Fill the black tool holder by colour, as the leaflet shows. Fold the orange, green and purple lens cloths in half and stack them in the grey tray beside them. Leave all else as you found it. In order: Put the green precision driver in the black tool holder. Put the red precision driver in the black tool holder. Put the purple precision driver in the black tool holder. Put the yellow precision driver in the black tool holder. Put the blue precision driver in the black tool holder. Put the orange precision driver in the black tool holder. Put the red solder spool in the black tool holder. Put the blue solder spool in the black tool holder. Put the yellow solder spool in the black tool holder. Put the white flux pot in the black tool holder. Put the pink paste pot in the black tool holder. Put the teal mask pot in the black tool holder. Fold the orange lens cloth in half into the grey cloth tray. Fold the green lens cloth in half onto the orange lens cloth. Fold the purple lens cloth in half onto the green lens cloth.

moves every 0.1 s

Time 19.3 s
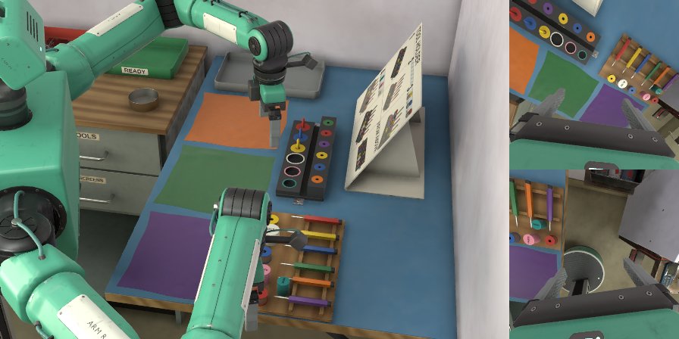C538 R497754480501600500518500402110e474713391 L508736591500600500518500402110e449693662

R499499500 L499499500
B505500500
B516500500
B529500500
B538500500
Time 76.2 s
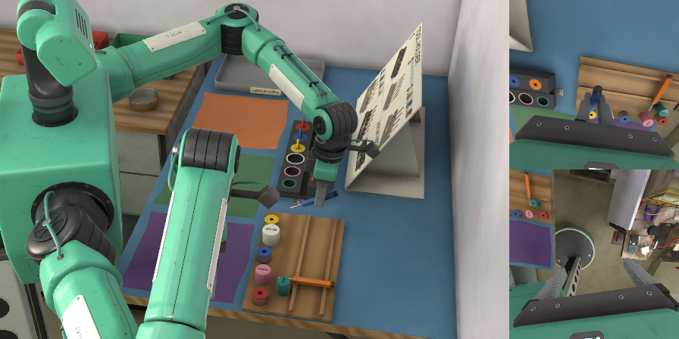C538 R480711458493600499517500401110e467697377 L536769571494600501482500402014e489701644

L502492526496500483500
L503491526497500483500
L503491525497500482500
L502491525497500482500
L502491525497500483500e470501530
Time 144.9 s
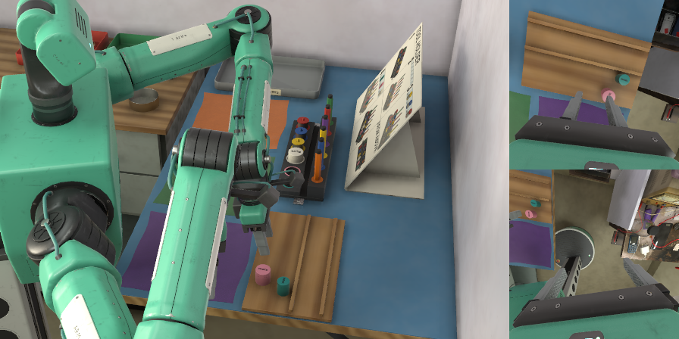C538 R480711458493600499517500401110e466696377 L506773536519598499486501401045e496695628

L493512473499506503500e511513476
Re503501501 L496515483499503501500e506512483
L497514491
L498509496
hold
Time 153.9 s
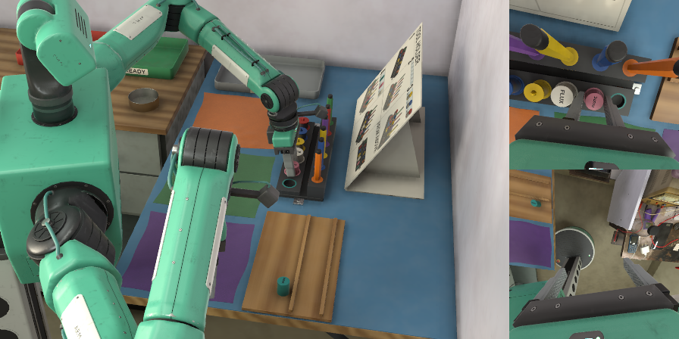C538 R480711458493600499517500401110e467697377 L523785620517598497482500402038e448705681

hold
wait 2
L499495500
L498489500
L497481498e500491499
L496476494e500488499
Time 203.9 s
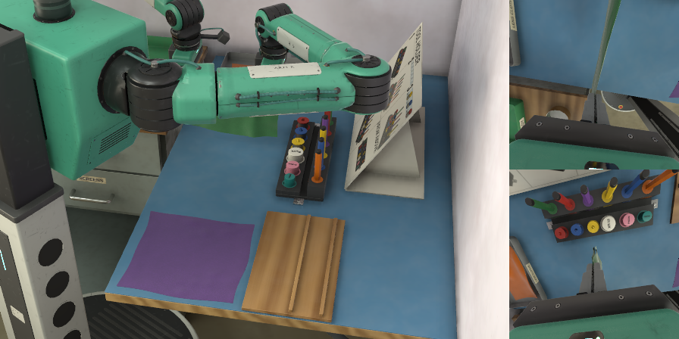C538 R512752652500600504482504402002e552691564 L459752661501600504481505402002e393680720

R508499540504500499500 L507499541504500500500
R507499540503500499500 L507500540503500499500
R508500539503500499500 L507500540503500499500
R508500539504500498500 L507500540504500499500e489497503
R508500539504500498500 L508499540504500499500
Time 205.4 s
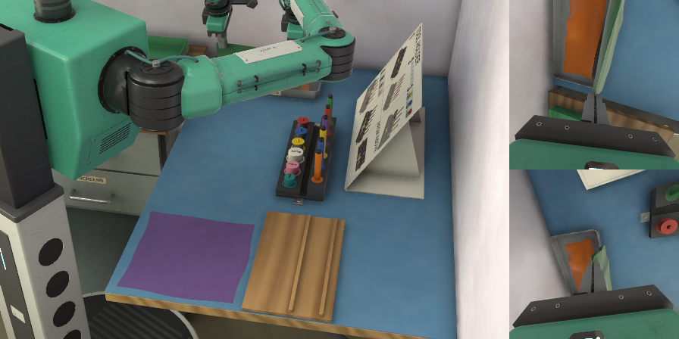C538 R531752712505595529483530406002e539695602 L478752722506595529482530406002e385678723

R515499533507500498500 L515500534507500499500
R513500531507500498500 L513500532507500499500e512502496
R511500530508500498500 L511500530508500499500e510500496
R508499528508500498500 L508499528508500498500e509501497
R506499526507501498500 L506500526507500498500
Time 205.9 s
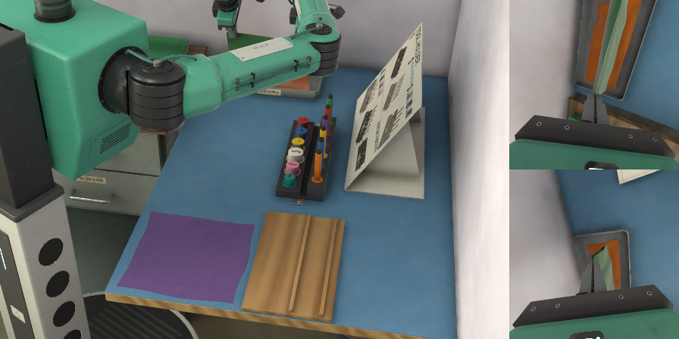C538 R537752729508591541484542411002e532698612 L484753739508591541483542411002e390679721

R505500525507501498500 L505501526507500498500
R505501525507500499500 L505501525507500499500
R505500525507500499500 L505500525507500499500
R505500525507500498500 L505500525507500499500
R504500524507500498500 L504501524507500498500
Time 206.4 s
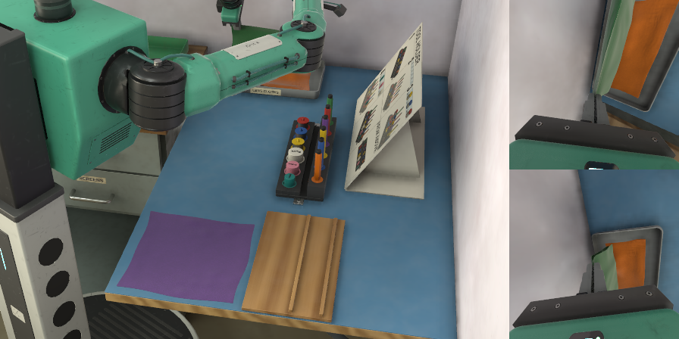C538 R540753743509585551484552416002e524700620 L487753753509585551484552416002e392681721

R504501522507500498500 L504502522507500498500
R503503518506500498500 L503504518506500499500
R503505514505501499500 L503506514506500499500e508507497
R502506510504501499500 L502508510505500499500e508506497
R501505507503500499500 L502507508504500499500
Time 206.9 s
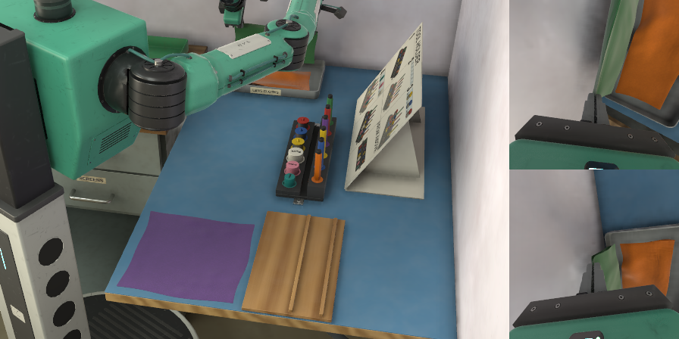C538 R542756752511580559485560421002e516703628 L488757762511580559485560421002e394683720

R501504504503500499500 L501505505
R500502502 L500503503502500500500
hold
hold
R499499497
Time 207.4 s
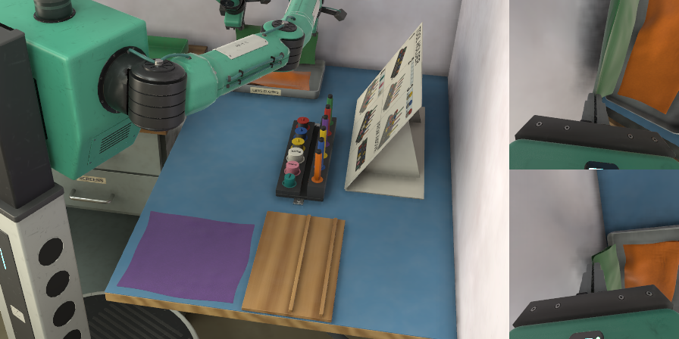C538 R542757753511579560485561422002e513705629 L489758763512579561485562423002e395684720

hold
hold
hold
hold
hold
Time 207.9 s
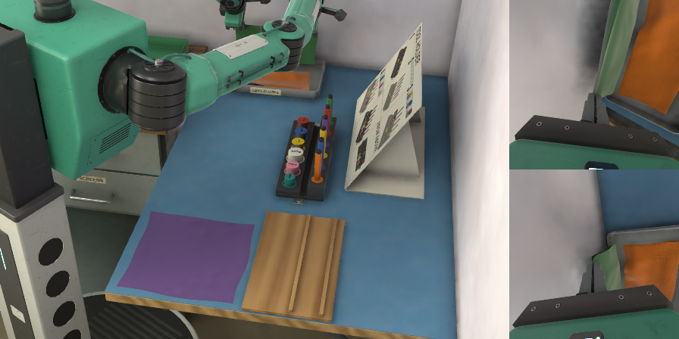C538 R542757753511579560485561422002e513705629 L489758763511579561485562423002e395684720

hold
R499499497 L499500498
R498501496 L499502497
R498504494 L498504496
R497506493 L497506495
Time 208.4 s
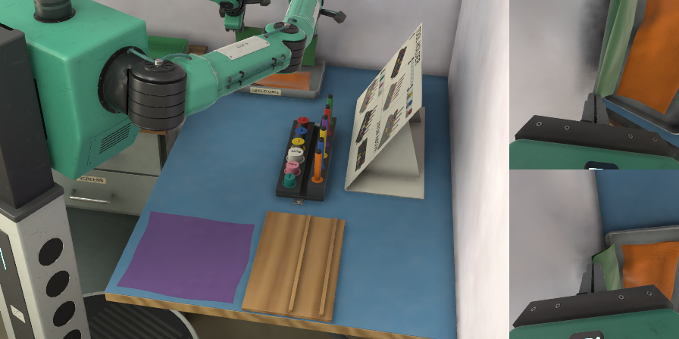C538 R542759752511579560485561422002e515705628 L489760762511579561485562423002e395685720

R497507492 L497507494
R496508491 L497508493
R497508490 L497508491
R497507489 L496508489499500500500
R497507487499500500500 L496507488
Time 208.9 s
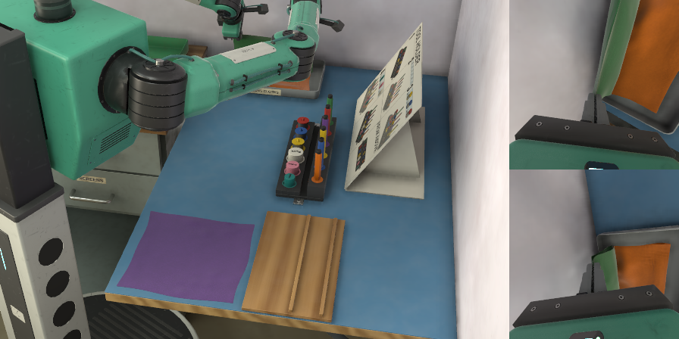C538 R541764748511579560485561422002e520708624 L487765758512579560485561422002e394687720

R496508485 L497507487
R497509485499500500500 L497508486499500501500
R497509485499500500500 L497510485
R497510485499500500500 L497511485499500500500e504505499
R496512485498500500500 L496513485498500500500e504504499
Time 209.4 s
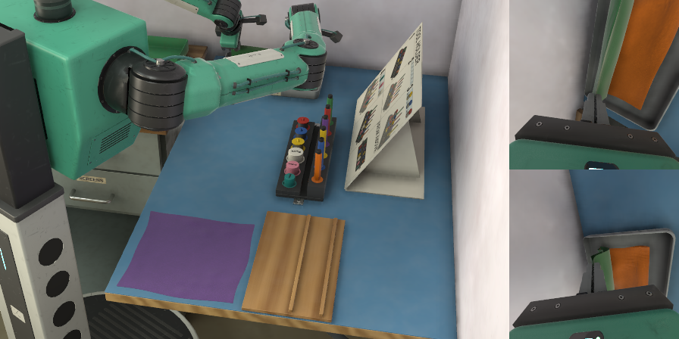C538 R539769741511580558485559421002e526710617 L486770751511580558485560421002e394689720

R497513485498500501500 L496513485
R497514485498500501500 L496514486498500501500
R497514484498500500500 L497514486498500501500
R496514485498500500500 L497513485498499500500
R497512486 L496512486
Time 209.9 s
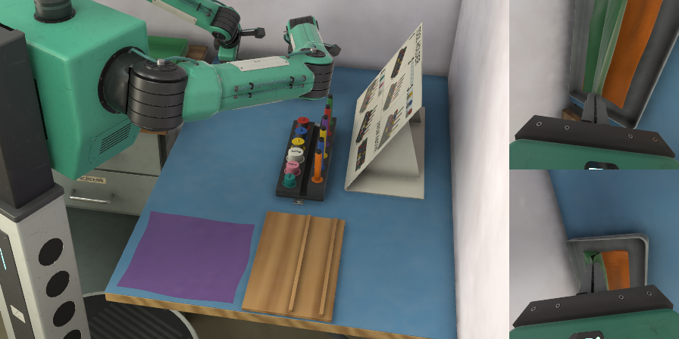C538 R538777734510583555485556419002e529713612 L485778743510583555485556419002e395692720

R497511487499500500500 L496511488499500500500
R497510488499500500500 L497511489
R498510489499500500500 L497510489499500501500
R498509490499500500500 L498509490
R498507491499500500500 L498507492499500500500
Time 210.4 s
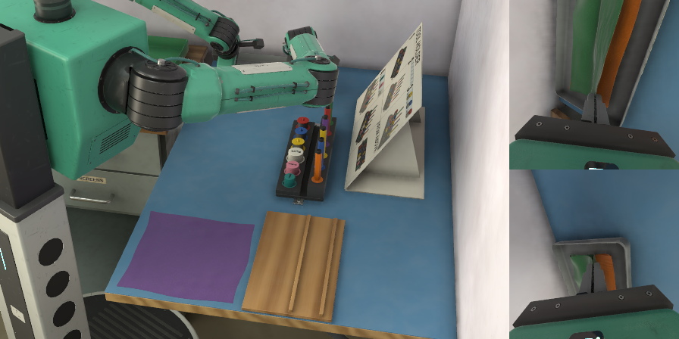C538 R537783728510584554485555418002e532715608 L484784738510583554484555418002e395696719

R498504493 L498505494
R498502495 L498503496
R499501497 L499501497
hold
hold
hold
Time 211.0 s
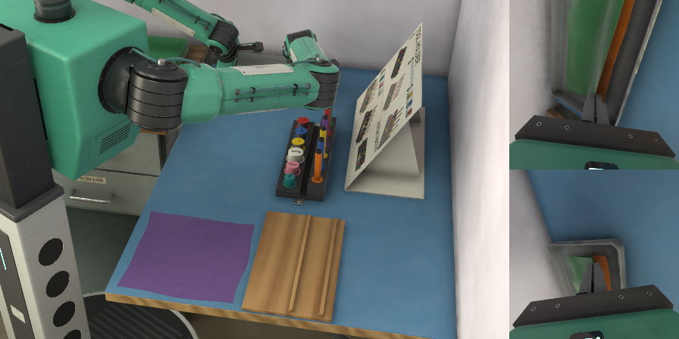C538 R536785727510584554485555418002e532716606 L483785737510584554484555418002e395697719

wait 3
R500498498
hold
hold
R499499499
hold
R499499499500500500516 L498499499500500500516
hold
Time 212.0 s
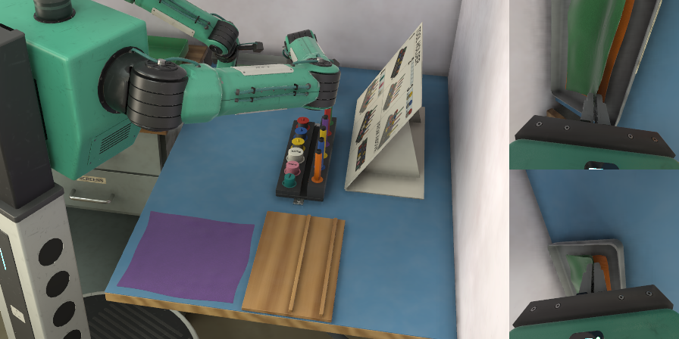C538 R537785727510584554485554418004e533716606 L483785737510584554484555418014e395697719

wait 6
L500499499
hold
hold
hold
R499497498 L499497498
R499495497 L499495497
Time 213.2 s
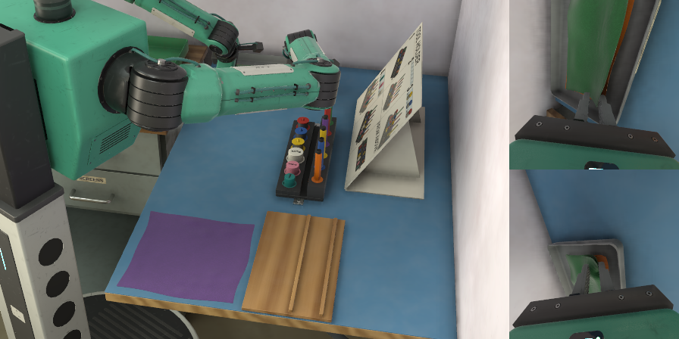C538 R536784726510584554485554418018e533716606 L483785736510584554484555418018e395697719

R498492495 L498492495
R497489494 L498489493
R498485492499500500500 L498485492499500500500e501490500
R498481490497500500508 L498481491497500501508
R497476488496500501500 L497476489496500501500
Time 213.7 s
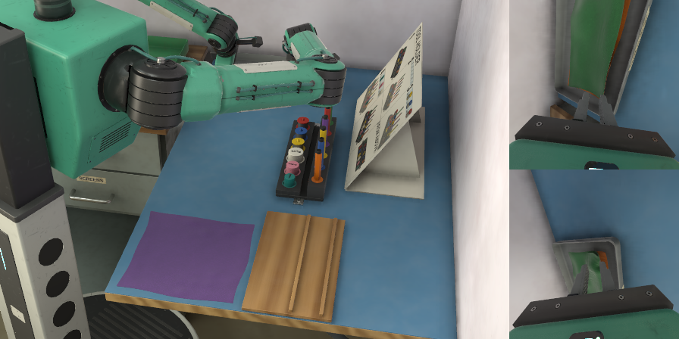C538 R536778723510585552485553417026e536711603 L483779733510585552484553417026e395692720

R495474487495500501504 L495473488495500501504
R493473483494501501500 L493473485494501501500
R488478477493502502503 L490478481493502502500
R482486469493504503500 L484486477493504502500e488489504
R476493463493505503500 L479494472494505503505e488493504
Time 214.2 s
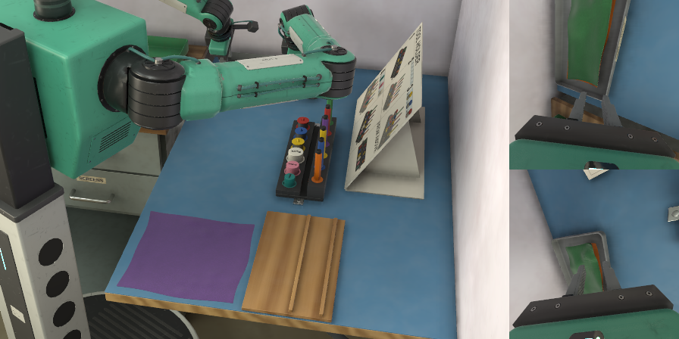C538 R531767713509590542480543412033e540704598 L478768724509590542480543412030e389685722

R471498459493506503500 L475498470494506503500e485498505
R469499457494507503504 L474499468494507503500e484498505
R468501456494507503500e508497483 L473500469494507503500
R468500456493507503500e506495487 L474500468494506503504
R469500456493507503500 L474500468493506503500
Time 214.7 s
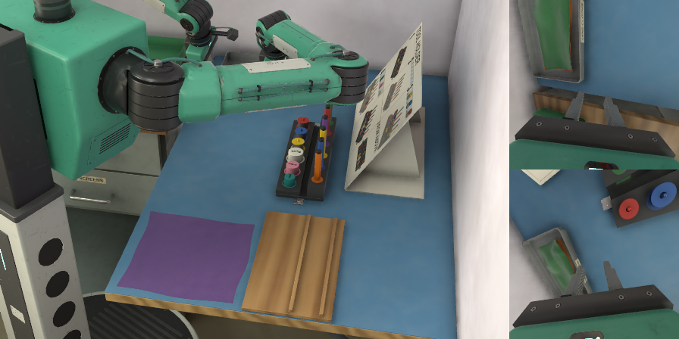C538 R515766690508595531467532411037e546701588 L465767708509595531468532411039e380683725

R468501456493506503504 L473501468493507503500
R468501456493506503500 L473501469494507503500
R468500457493507503500 L474500469494506503504
R468501456493507503500 L474500468494506503500
R468501456493507503504 L474500468493507503500
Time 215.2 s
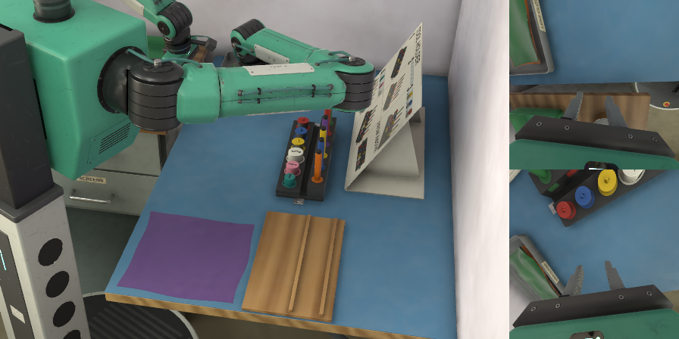C538 R499767667507598519455520413041e548701581 L451768691507598519456520413043e373684726

R468500456494507503500e502501493 L473501468493507503500e492501501
R468500456494507503500e502500494 L473501468494507503504
R468500456493506503500 L473500468494507503500
R469500457493506503505 L474500468494506503500
R470500460494506503500 L475500470494506503500
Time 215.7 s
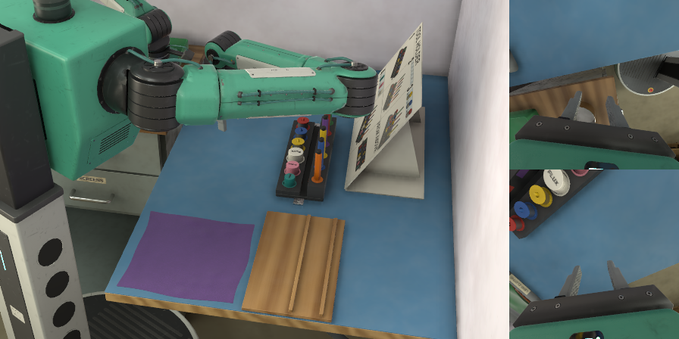C538 R483768644503600507444507417050e549703578 L437768674503600507444507417047e368686727

R473500463494506503500 L477500473494506503500
R479500472495505502500 L483500480496504502500
R486499482497503501500 L489500487497502501503
R493500491 L494500493499501501500
hold
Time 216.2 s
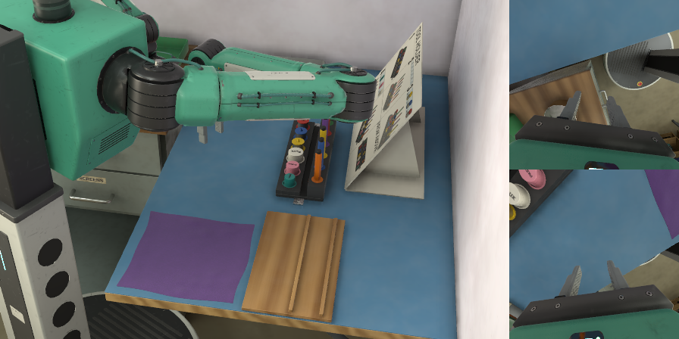C538 R473768631500600500438500421050e548706578 L430769665500600500439500421050e367688727

hold
hold
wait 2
B500500498
R500499499 B499500492
B498500483
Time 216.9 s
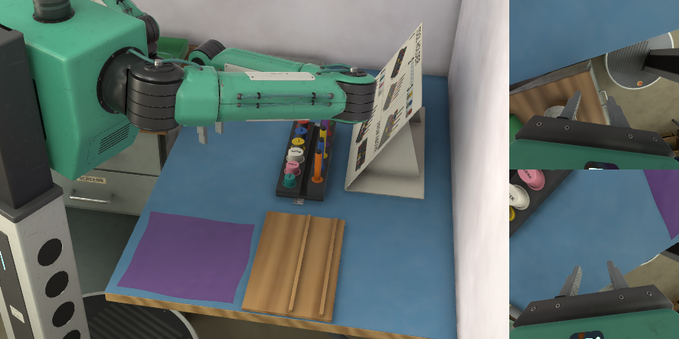C538 R474768631500600500438500422050e548706576 L430769664500600500438500422050e369688728

B497500473
B496499464
B496499456
B495499449
B494500441
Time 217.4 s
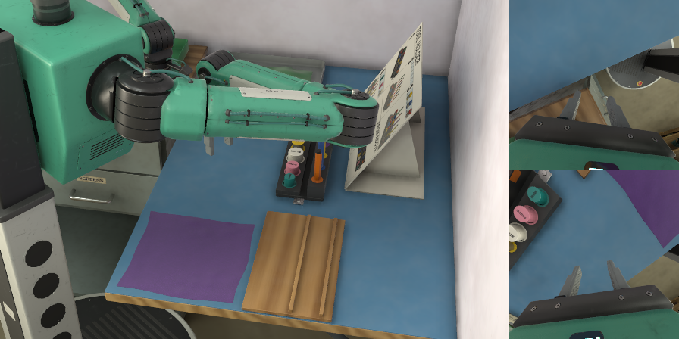C538 R480768617500600500427500431050e546706552 L442769656500600500428500431050e389688728

B493500435
B493499429
B492499425
B491499421
B491499418
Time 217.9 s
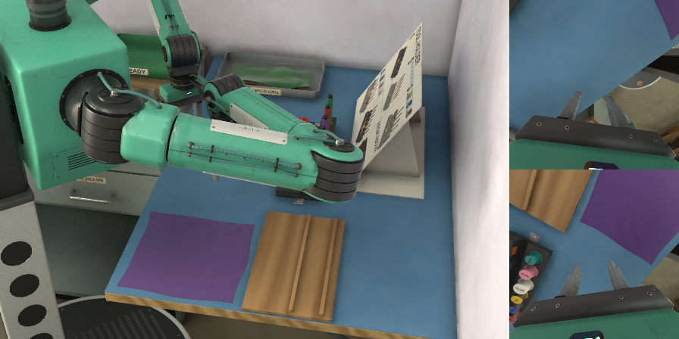C538 R485768589500600500412500453050e532706510 L459769638500600500412500453050e427688720

B492499417
L499499500 B492500417
B491500417
B491499419
B492499422
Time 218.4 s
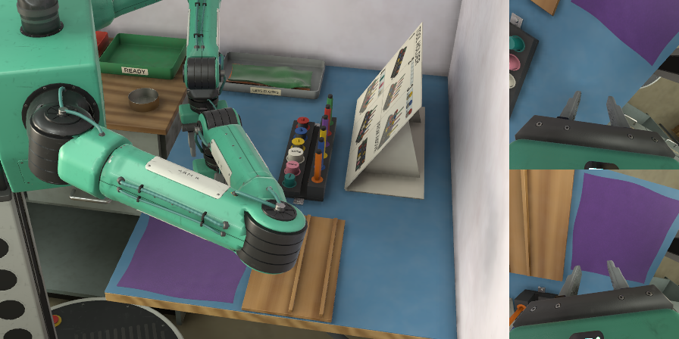C538 R482768557500600500402500482050e502706467 L471769611500600500402500482050e466687700

B492499426
B493499430
B493499436
B494500442
B495500450
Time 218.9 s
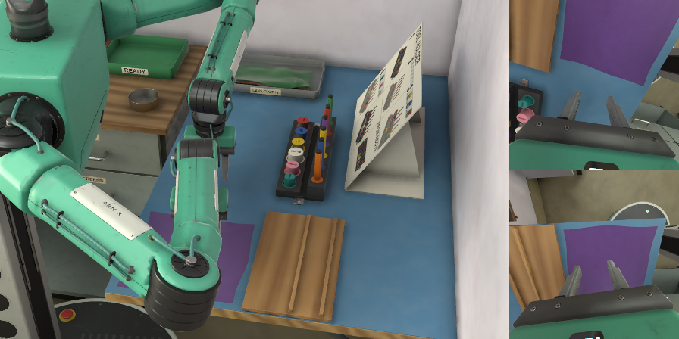C538 R472768533500600500400500507050e470706440 L476769587500600500400500507050e492687675

B496500458
B496499466
B497499475
B499500485
R499499501
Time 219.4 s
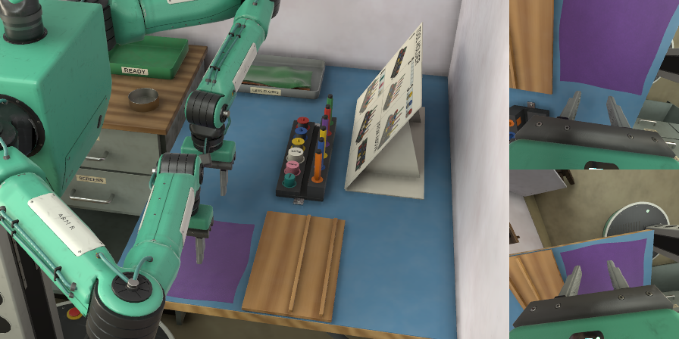C538 R466768522500600500402500518050e453706431 L475769576500600500402500518050e502687661

hold
hold
hold
hold
R495505501 L495505500
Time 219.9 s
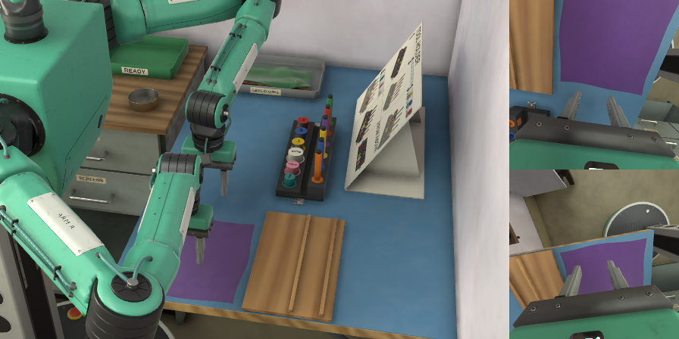C538 R466768523500600500402500518050e453706431 L476769577500600500402500518050e502687661

R492513503 L491513501
R487523505 L485523501
R484530505 L483530501
R486531504 L485531501
R490528503 L490528501
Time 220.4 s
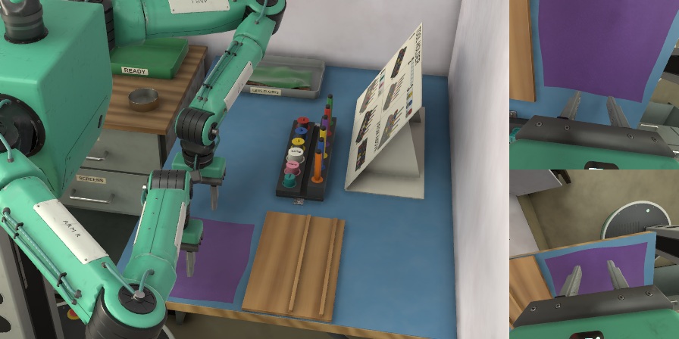C538 R460780524500600500402500518050e452714433 L469781577500600500402500518050e503697658

R495520502 L495520500
R498512501 L498513500
R499505500 L499505500
hold
hold
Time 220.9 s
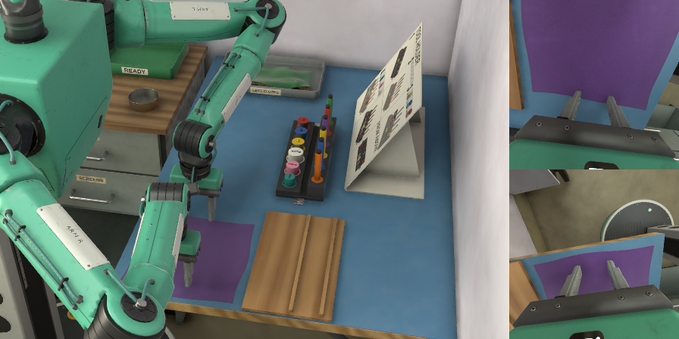C538 R459787525500600500402500518050e451718434 L468787577500600500402500518050e503702657

hold
R499501500 L500501500
R500503499 L500503500
R500506499 L500506499
R500508499 L500507498
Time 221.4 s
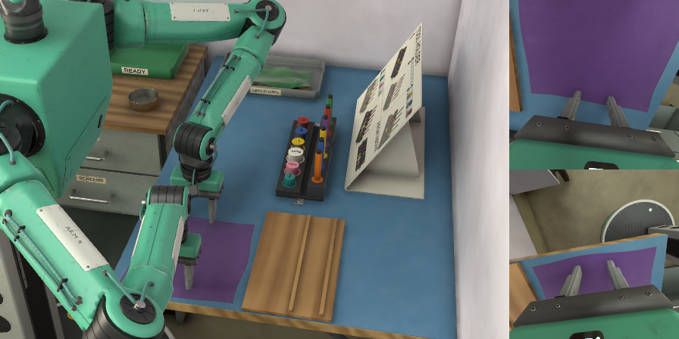C538 R459789524500600500402500518050e451719434 L468789577500600500402500518050e503703656

R499508499 L500507499e501501497
R499506499 L500506500
R499504500 L500504500
R499503500 L499503500
hold
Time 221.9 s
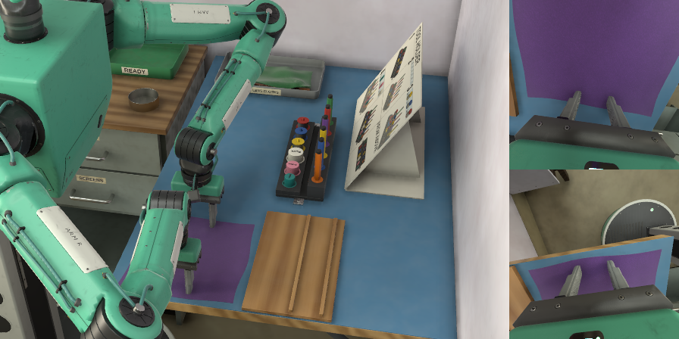C538 R459791524501600500402501518050e450720434 L469792576500600500402500518050e503704655

hold
R500501500501500501495 L499501501500500500495
hold
R498501501500500500500
hold
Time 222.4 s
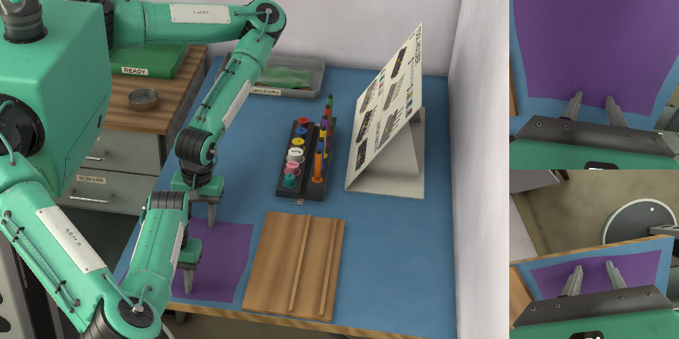C538 R460791524501600500402501518045e450720433 L468792577500600500402500518045e503704655

R499501500500500501495 L500501500500500500495
hold
R498501501500500500497 L499501500500500500497
hold
hold
